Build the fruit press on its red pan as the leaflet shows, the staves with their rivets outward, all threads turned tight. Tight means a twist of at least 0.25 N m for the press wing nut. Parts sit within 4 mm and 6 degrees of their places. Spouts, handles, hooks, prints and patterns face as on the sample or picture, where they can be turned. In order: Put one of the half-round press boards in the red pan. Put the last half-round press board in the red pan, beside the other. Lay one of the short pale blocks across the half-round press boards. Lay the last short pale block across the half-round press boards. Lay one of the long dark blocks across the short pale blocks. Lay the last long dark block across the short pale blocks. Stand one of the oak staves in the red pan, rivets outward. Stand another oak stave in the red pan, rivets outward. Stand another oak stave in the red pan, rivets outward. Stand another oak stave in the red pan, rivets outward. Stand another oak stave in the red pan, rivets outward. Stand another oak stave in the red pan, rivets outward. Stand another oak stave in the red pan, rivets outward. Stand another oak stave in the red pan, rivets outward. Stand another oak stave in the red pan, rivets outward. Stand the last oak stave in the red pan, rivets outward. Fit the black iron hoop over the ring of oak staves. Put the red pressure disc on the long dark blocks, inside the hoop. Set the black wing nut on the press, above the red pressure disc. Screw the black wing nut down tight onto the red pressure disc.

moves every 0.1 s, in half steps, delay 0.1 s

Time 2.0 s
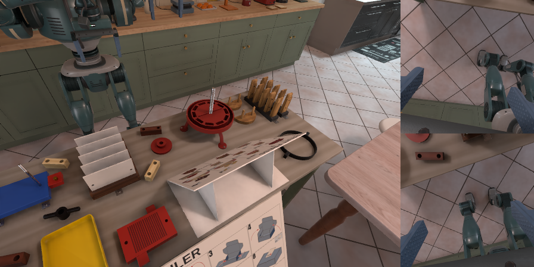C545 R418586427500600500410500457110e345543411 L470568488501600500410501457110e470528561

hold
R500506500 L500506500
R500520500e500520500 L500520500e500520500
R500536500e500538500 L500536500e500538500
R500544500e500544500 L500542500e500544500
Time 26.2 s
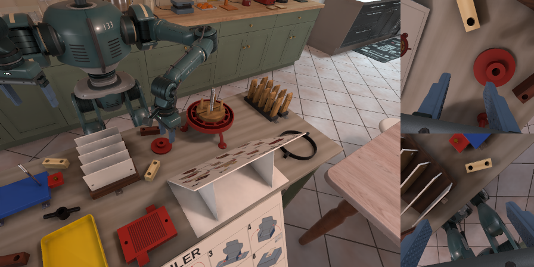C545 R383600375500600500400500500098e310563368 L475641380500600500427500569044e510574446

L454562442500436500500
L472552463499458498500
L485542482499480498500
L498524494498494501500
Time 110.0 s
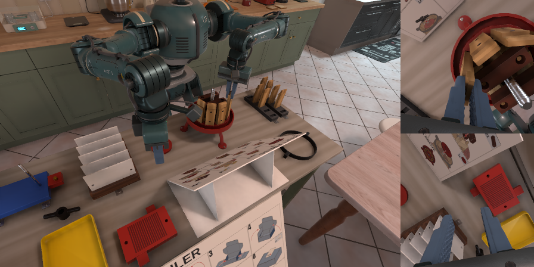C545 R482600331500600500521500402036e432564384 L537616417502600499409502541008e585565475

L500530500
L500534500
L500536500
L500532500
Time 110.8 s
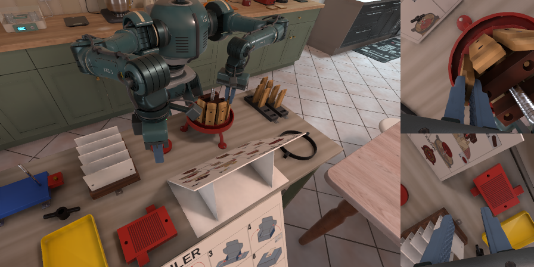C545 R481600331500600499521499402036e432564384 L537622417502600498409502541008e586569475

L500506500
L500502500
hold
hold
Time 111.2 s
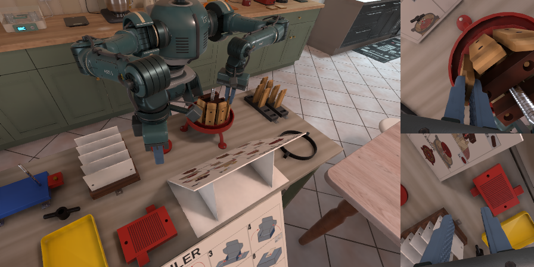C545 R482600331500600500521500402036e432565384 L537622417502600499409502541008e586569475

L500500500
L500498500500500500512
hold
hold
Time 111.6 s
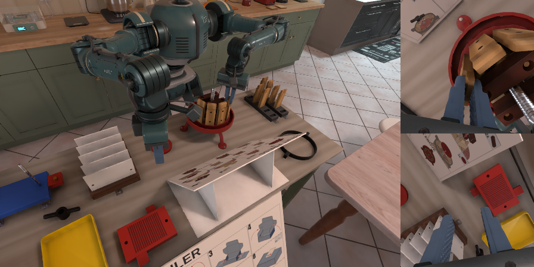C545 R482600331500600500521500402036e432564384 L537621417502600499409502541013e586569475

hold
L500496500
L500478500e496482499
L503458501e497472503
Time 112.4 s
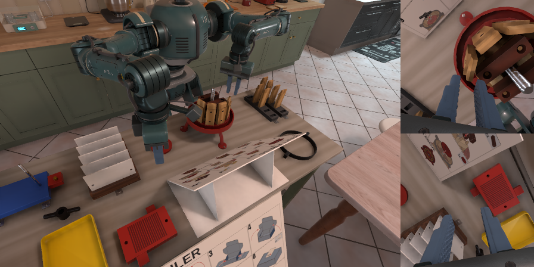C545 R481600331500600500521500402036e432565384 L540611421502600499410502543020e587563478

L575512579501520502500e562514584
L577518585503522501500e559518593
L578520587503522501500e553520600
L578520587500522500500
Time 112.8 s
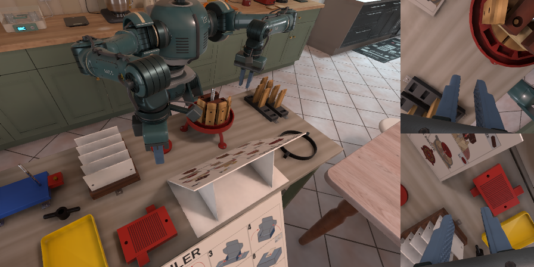C545 R482600331500600500521500402036e432565384 L556613437501600499417501556020e600565495

L580522586500522500500
L579520584502520499500
L577520585502520499500
L577520585502520499500
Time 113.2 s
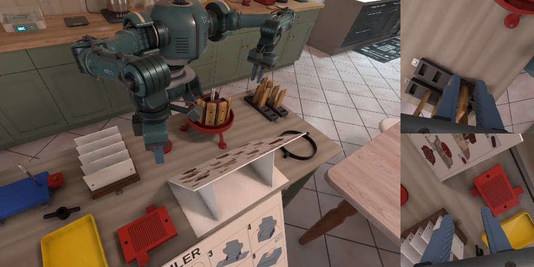C545 R482600331500600500521500402036e432564384 L573617455501600499427501568020e609570518

L580520586500522500500e497516616
L580520586501522502500e488514615
L577520585500522500500e480516609
L575522584502520499500e475518601
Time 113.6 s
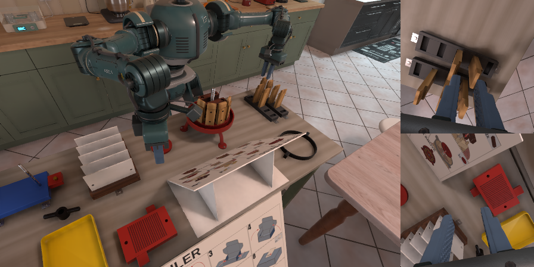C545 R482600331500600500521500402036e432564384 L590621473500600499439500579020e609574543

L568524575502518499500e473514584
L559528562500516500500
L538534540500512500500
L518538519
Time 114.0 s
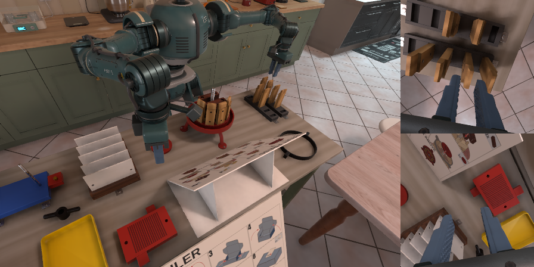C545 R482600331500600500521500402036e432564384 L603627487500600500449500586020e604578561

L504526505
L501510502
L500500500
hold
L499502498
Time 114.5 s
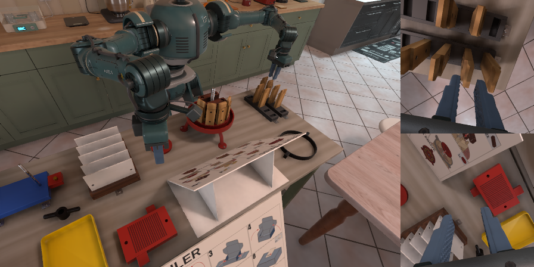C545 R482600331500600500521500402036e432564384 L605631488500600500450500587020e602579564

L497518499499500498500
L496536501499500496500
L499544503
L501540502500500500480
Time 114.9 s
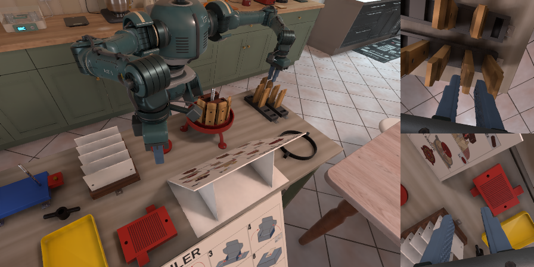C545 R482600331500600500521500402036e432564384 L604636488501600499450501587020e602579564

L500524500
hold
hold
L500498500
L500480500
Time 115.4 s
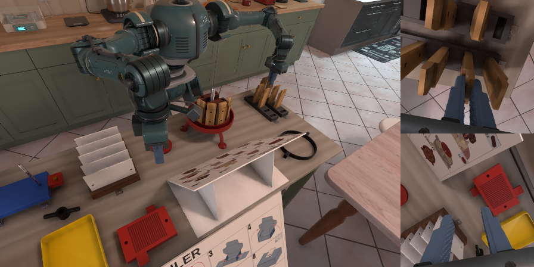C545 R482600331500600500521500402036e432564384 L604640488501600499450501587008e602580564

L499456496500498500500
L497424491500496500500
L492402484500494500500
L488390472500490500500
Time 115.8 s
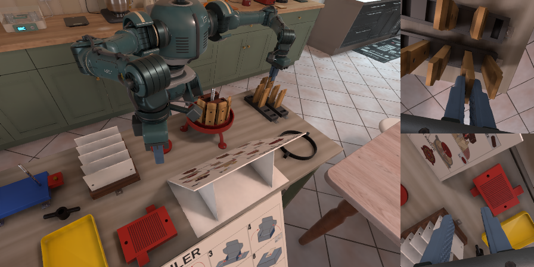C545 R482600331500600500521500402036e432564384 L604632488501600499449501586008e602579564

L483394464500484500500e518468451
L475408448501476502500
L465428432501470502500
L452460415501462502500
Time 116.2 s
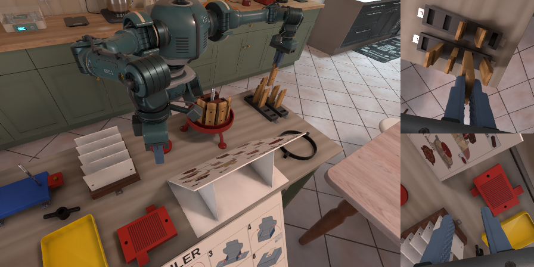C545 R482600331500600500521500402036e432564384 L600610480501600499439501579008e606573554

L444486405500456500500
L439500403500452500500e507476395
L434504405500452500500e499474396
L429504409500452500500
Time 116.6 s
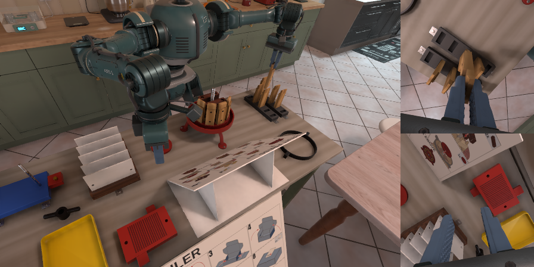C545 R482600331500600500521500402036e432564384 L588605462501600500418501557008e609568532

L422506413501450502500
L416506420501450502500
L411506426500452500500
L406506434498452501500e464478413
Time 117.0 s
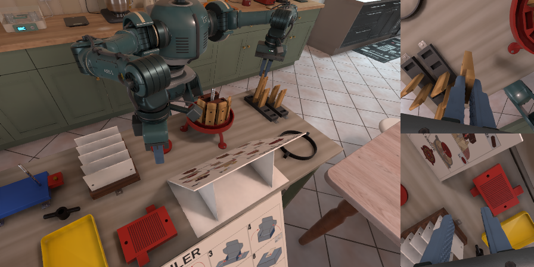C545 R482600331500600500521500402036e432564384 L572606444500600501403500525008e606564509

L401506444498452501500
L408504457500456500500
L418508466501462502500
L446516479501474502500
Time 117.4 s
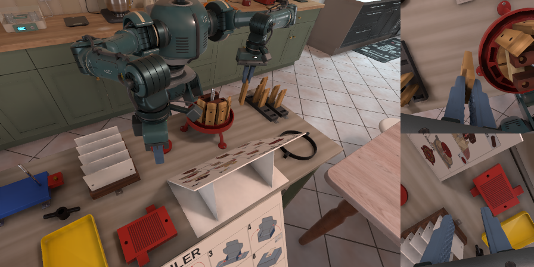C545 R482600331500600500521500402036e432564384 L552607432501600500400501491008e597560492

L473524491500488500500
L490518497500496500500
hold
hold
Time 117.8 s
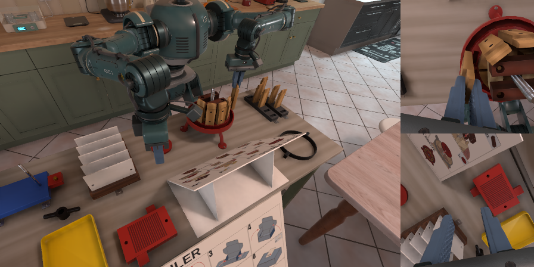C545 R482600331500600500521500402036e432564384 L544611429500600501402500479008e593560486

hold
hold
L487506498497500499500
L474514499497500497500
L471518498499500496500
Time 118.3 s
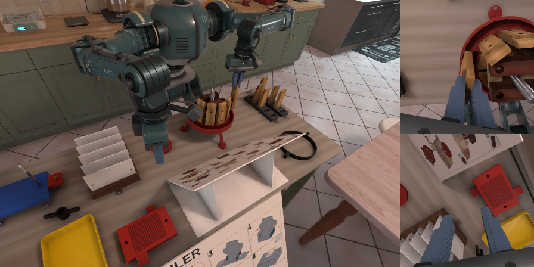C545 R482600331500600500521500402036e432564384 L543611429500600500402500479008e593561485

L478520499
L489522500
L496524499
L499526498
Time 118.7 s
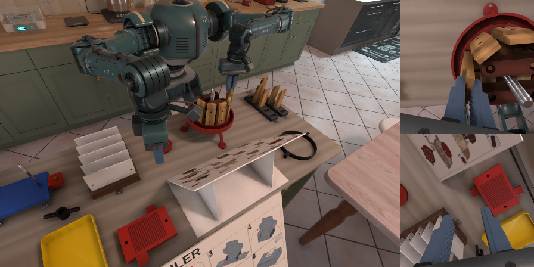C545 R482600331500600500521500402036e432564384 L538616429502600499402502479008e591562482

L500530500499500498500e499506498
L500534500
L502536499
L502532499
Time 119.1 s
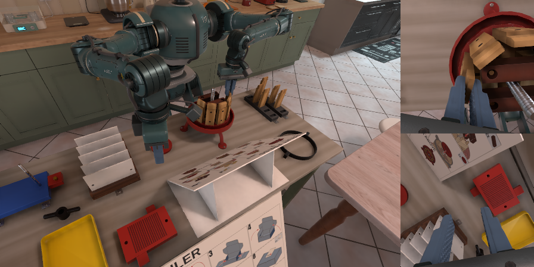C545 R481600331500600500521500402036e432565384 L538620429502600499402502479008e591563482

L502532499
L502534499
L502532499
L503518501
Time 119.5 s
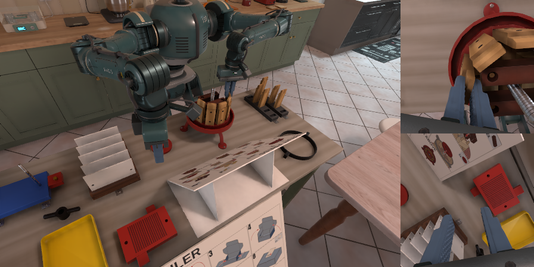C545 R481600331500600499521499402036e432565384 L538622429503600498402502479008e591564482

L503506501
L503504501
hold
hold
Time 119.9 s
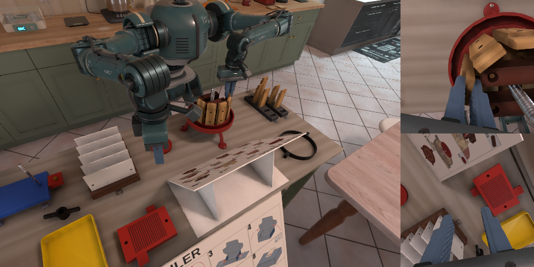C545 R481600331500600500521500402036e432565384 L538622429502600498402502479008e591564482

hold
L500500500
L500498500502500499512
hold
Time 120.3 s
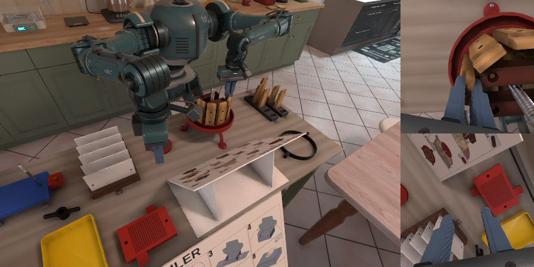C545 R482600331500600500521500402036e432565384 L538622429502600498402502479009e591564482

hold
hold
L503496501
L501478502
L501458502
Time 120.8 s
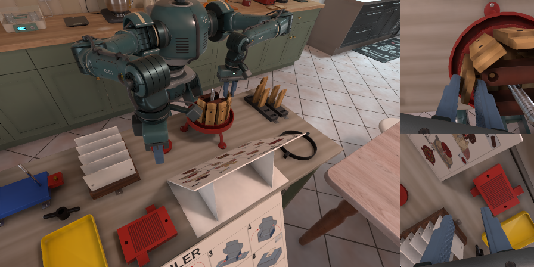C545 R482600331500600500521500402036e432565384 L538621429502600499402502479020e591564482

L506442504501504502500
L519442512501512502500
L542462529500528500500e526486542
L566488546500542500500e542502563
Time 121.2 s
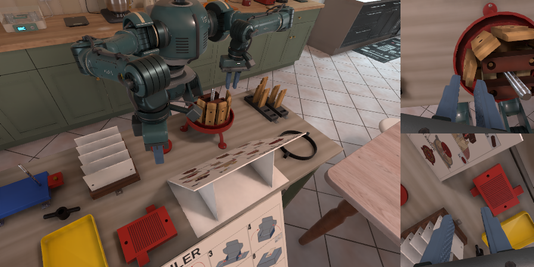C545 R481600331500600500521500402036e432565384 L540611430502600499401502483020e592560484

L583510559500552500500e553520583
L590522565501558502500e552532592
L592528567503560501500e545534596
L592530567502560499500e535532598
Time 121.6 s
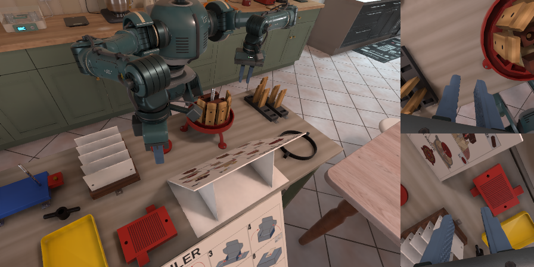C545 R482600331500600500521500402036e432564384 L556611441501600499402501519020e602563501

L593532568500560500500
L590530567500560500500
L592528567500560500500
L590530565500558500500
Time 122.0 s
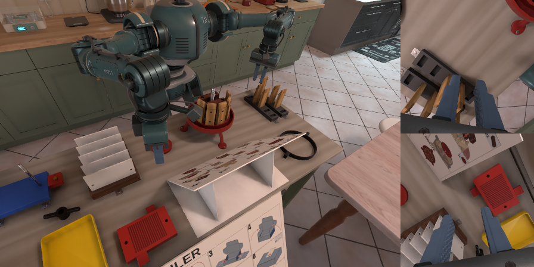C545 R482600331500600500521500402036e432565384 L576617455500600499419501559020e609571523

L578538557500552500500
L563544545500542500500e495518562
L537546527502526499500e496508536
L517544513e498510513
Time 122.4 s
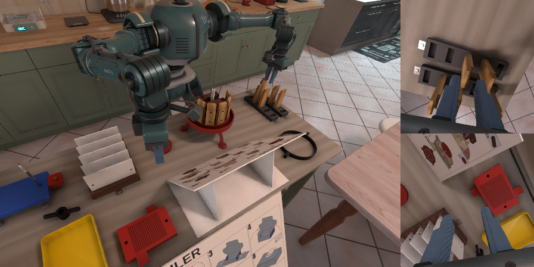C545 R482600331500600500521500402036e432564384 L593625467500600499446500584020e609576540

L505528502
L500510500500500500500
hold
hold
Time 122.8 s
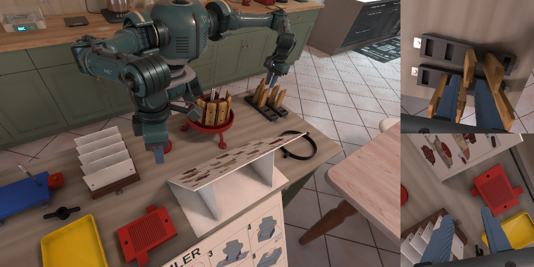C545 R482600331500600500521500402036e432564384 L595631468500600500450500587020e609578542

L498520501499500498500
L496540501499500496500
L496548501499500496500
L498540501
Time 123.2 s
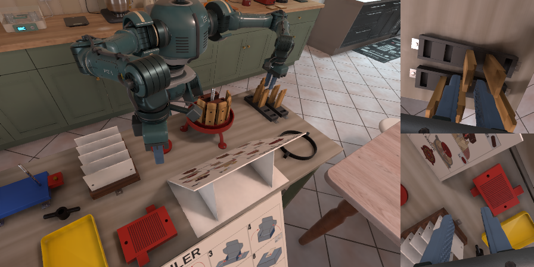C545 R482600331500600500521500402036e432564384 L594635468501600500450501587020e609579542

L498524501
hold
hold
L500500500500500500480
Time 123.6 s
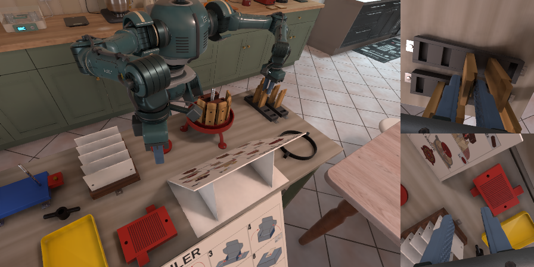C545 R482600331500600500521500402036e432564384 L594641468502600499450501587020e609581542

hold
hold
hold
L500496500
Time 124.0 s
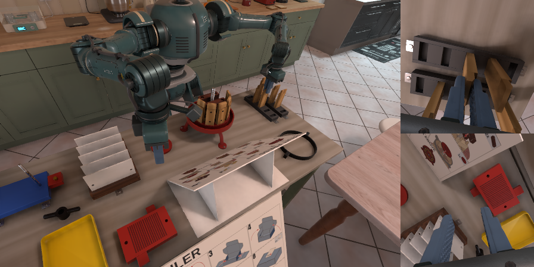C545 R482600331500600500521500402036e432564384 L594641468502600499450501587008e609581542

L500478500
L497454497
L482428492500494500500
L460414485501486502500
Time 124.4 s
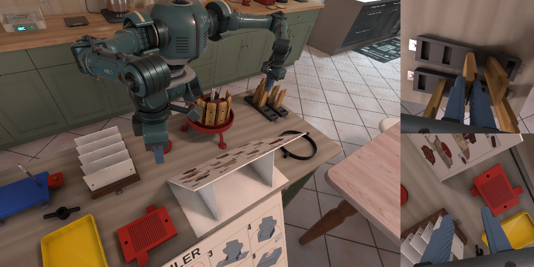C545 R482600331500600500521500402036e432564384 L594636468502600499450502587008e609579543

L435418474501478502500e504466452
L416430467500472500500e502458435
L405438462500468500500
L403442461501466502500
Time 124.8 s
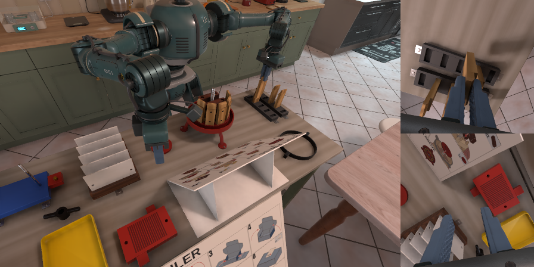C545 R482600331500600500521500402036e432565384 L582620464502600499438502578008e610573533

L404444463501466502500
L403442461501466502500
L404444463501466502500
L404444463501466502500
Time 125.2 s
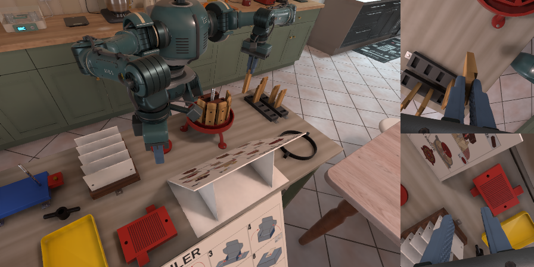C545 R482600331500600500521500402036e432565384 L561607456502600500421502561008e607564515

L404444463499466503500e454440419
L403444461499466503500e447440424
L402452459500466500500e439444424
L401462455500464500500e429450426
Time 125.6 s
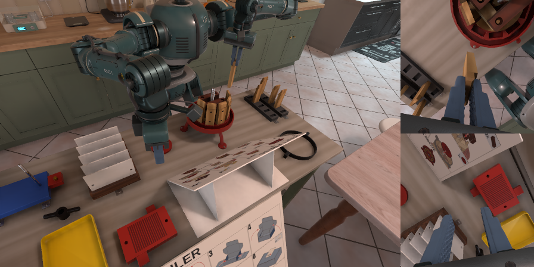C545 R482600331500600500521500402036e432564384 L540596449501600500408501540008e597552497

L399474449501464502500e423458428
L399486445501462502500e417466430
L400496442500462500500
L402506442498462501500
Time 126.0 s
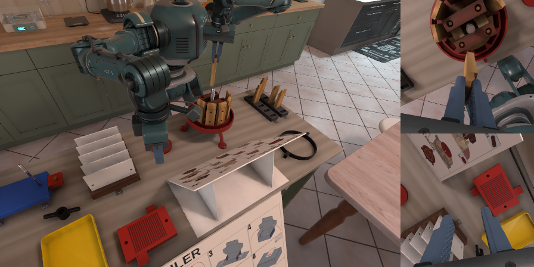C545 R482600331500600500521500402036e432565384 L519590439501600501401501514008e580542482

L418526443499466503500
L437550444499472503500
L463570445500476500500e456526461
L483582447500480500500e469532467
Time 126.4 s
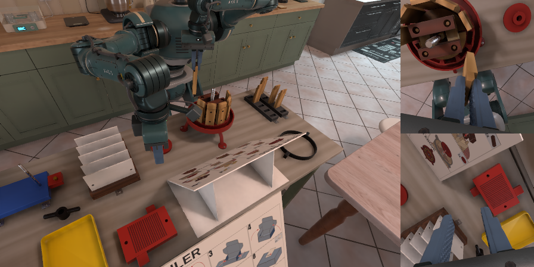C545 R481600331500600500521500402036e432564384 L501595427500600501401500489008e564542470

L495572463498488501500
L503554484498494501500
L503530497
hold
